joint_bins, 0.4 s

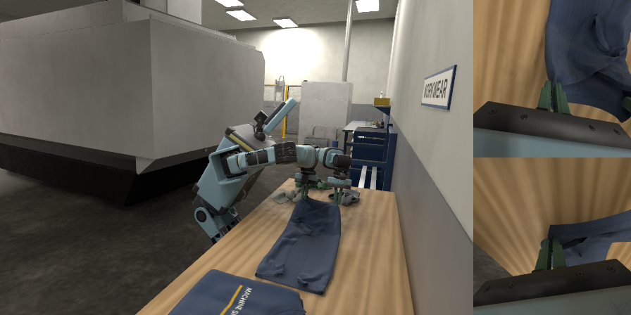R joints 141 20 -106 111 104 -90 -3, 426 -96 926, 0 -25 -97, 100 0 0, 5. L joints 124 -6 -89 50 100 -82 -35, 593 -98 927, -1 -23 -97, -100 1 0, 7. Torso joints 362. Base. Camera 708 -1631 1449, -39 90 -20, 91 41 2

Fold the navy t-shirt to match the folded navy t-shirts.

135 163 144 140 138 130 110 16 137 106 128 97 127 111 121 17 128 128 128 128
